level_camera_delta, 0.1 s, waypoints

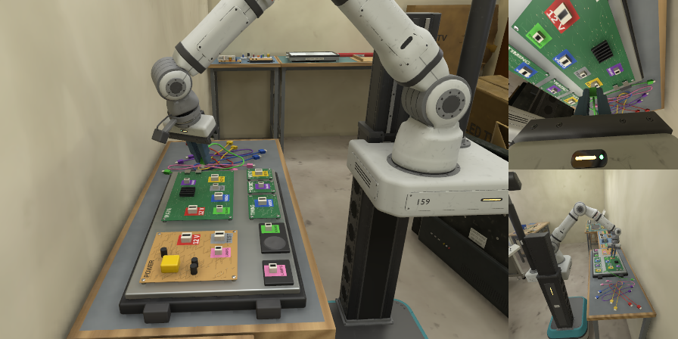R -128 339 834, 17 91 37, -91 0 42, 13. Base. Camera 468, 0 41 91, 100 1 0

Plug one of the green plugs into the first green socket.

R512502470512485496487 B500500500
